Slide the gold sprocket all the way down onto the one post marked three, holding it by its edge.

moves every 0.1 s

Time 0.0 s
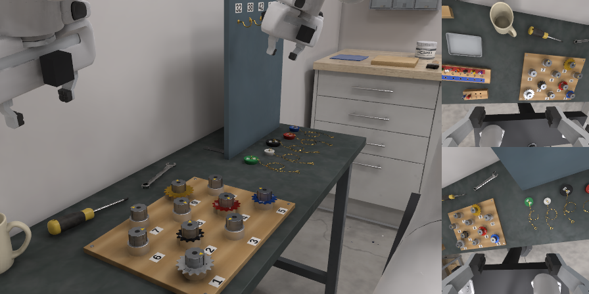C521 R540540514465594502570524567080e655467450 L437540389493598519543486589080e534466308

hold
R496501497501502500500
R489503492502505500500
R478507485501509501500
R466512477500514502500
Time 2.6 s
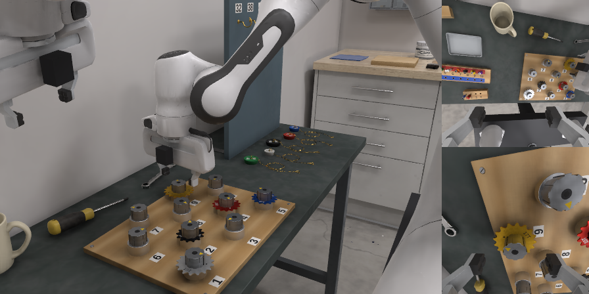C521 R475604467500600500577500436080e577492468 L437540389493598519543486589080e534466308

R500505500
R500512500
R500517500
R500517500
R500514500
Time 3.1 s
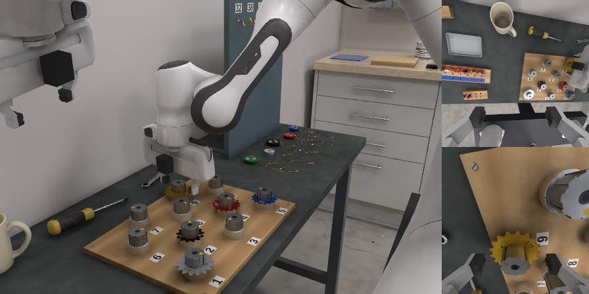C521 R475611467500600500577500437080e574495468 L437540389493598519543486589080e534466308

R500511500
R499506500
hold
hold
R500499500500500500477
hold
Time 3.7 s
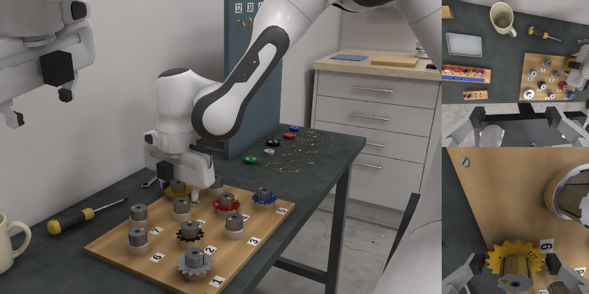C521 R475614467500600500577500437080e573496468 L437540389493598519543486589080e534466308

hold
hold
hold
hold
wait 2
R500497500
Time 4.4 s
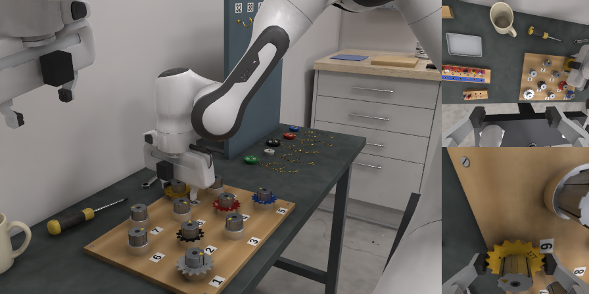C521 R475614467500600500577500437071e573496468 L437540389493598519543486589080e534466308

R500494500
R500490500
R500487500
R500484500
R501483500
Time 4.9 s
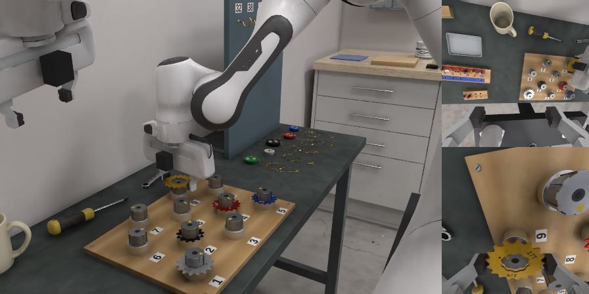C521 R475607467500600500577500436071e575493468 L437540389493598519543486589080e534466308

R503484497500496500500
R505486494500490500500
R509489488500483500500
R513492483500476500500
R518494478500470499500
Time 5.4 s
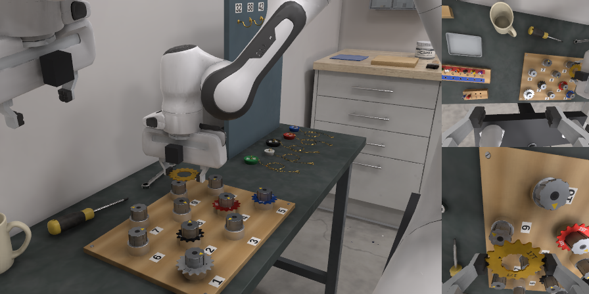C521 R479601462499600500591501458071e580488467 L437540389493598519543486589080e534466308

R520495475500467499500
R522497473500465500500
R522498472500465500500
R522499472500465499500
R522500472500465499500
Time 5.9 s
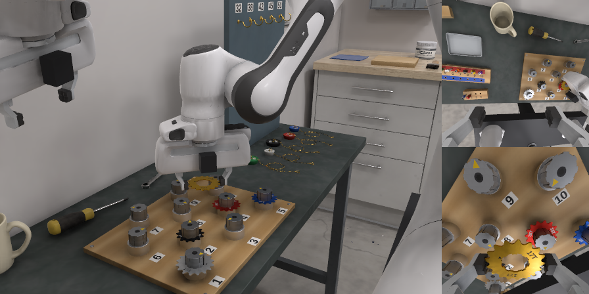C521 R491599447500600501597500525071e587482466 L437540389493598519543486589080e534466308

R522502472499465499500
R521502473499465500500
R520504475500466500500
R519505478500467500500
R516507481500471499500
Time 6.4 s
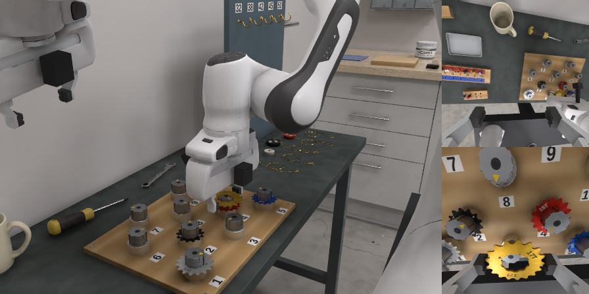C521 R504601432499600500554500584071e591479464 L437540389493598519543486589080e534466308

R512508484500476499500
R509511489499483499500
R506513494499490500500
R502511497500496500500
R500507498500499500500 L500500500
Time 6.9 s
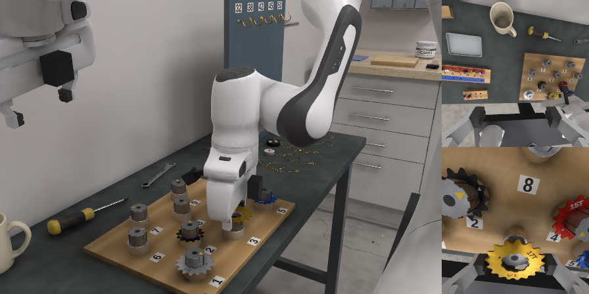C521 R507607427500600500533500594071e588481465 L437540389493598519543486589080e535466308

hold
hold
hold
R501502500
R501503499501500500500
R500503499
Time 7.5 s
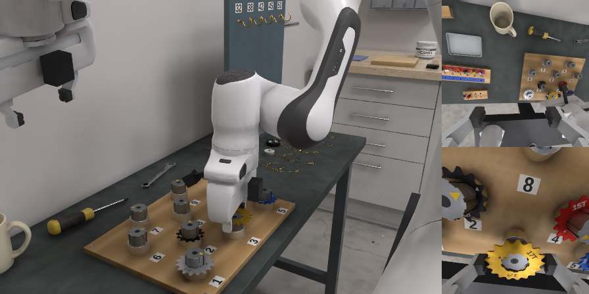C521 R507608428500600500534500594071e588481465 L437540389493598519543486589080e534466308

R500502499
hold
R501502500
hold
R501502501
hold
R501503500
hold
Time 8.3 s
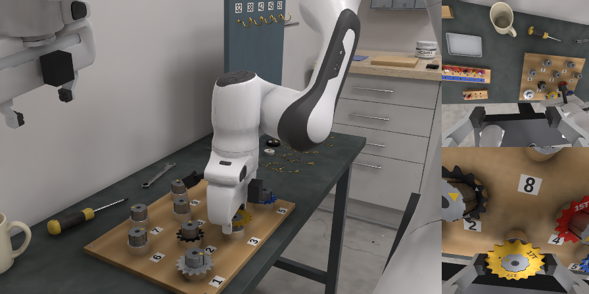C521 R507609427500600501533499594071e587482465 L437540389493598519543486589080e534466308

hold
hold
R500503500
R500506500
R500508500
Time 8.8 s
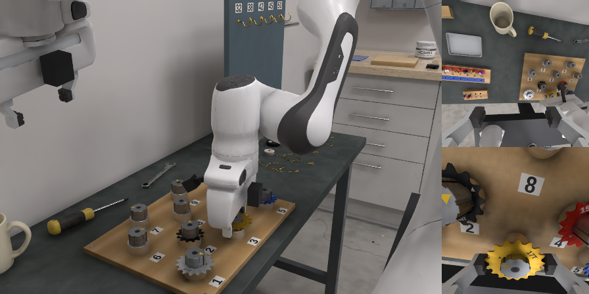C521 R507611427500600501533499594071e586483465 L437540389493598519543486589080e535466308

R500508500
R500507500
R500506500
R500503500
R500502500
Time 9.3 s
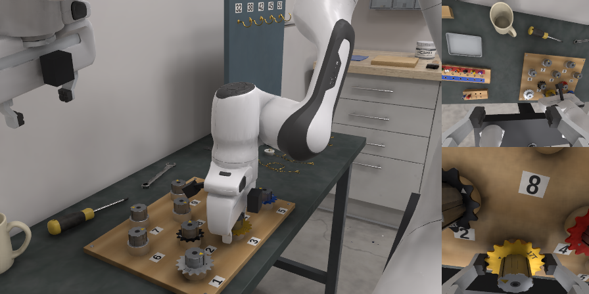C521 R507614427500600501533499594071e584484465 L437540389493598519543486589080e534466308

hold
hold
R500500500
hold
hold
hold
R500500500500500500510
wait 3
R500497500
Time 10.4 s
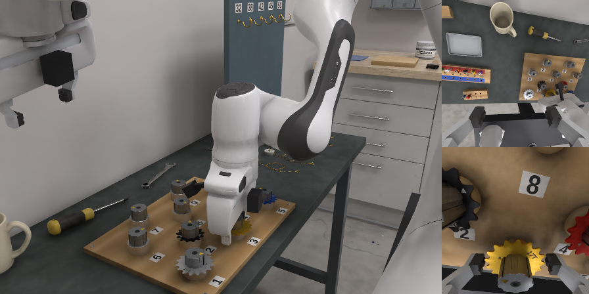C521 R507614427500600501533499594080e584484465 L437540389493598519543486589080e534466308

R500491500
R500481500
R500468500500499501500
R501456500499500504500
R506449501497500511500
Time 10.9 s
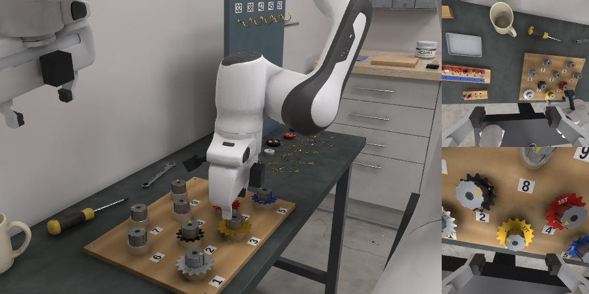C521 R508597427494600499533503594080e594477463 L437540389493598519543486589080e534466308

R511449501496500516500
R514458502496500519500
R514469503496500518500
R512479504497500515500
R508486503498500512500e523497487
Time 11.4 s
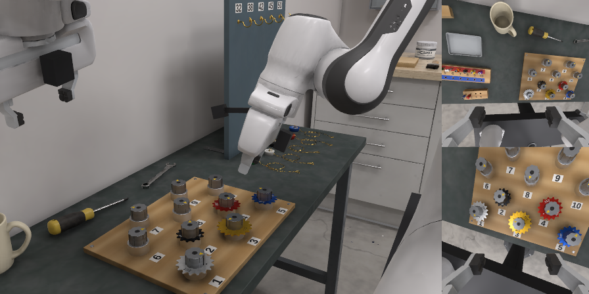C521 R514579428463593492529520594080e622467446 L437540389493598519543486589080e534466308

R504494503
hold
hold
hold
hold
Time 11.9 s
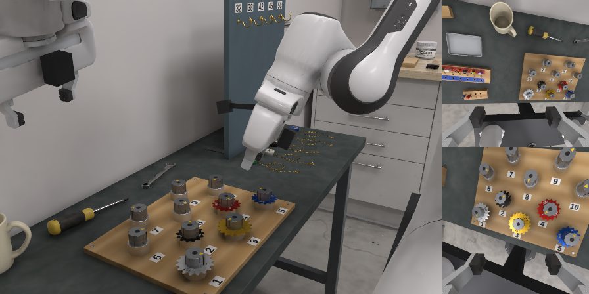C521 R515578429460591491529521593080e624466446 L437540389493598519543486589080e534466308

hold
hold
hold
hold
hold
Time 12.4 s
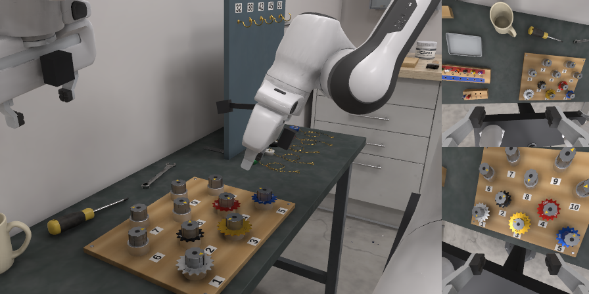C521 R515578429461592492529521593080e624466446 L437540389493598519543486589080e535466308

done
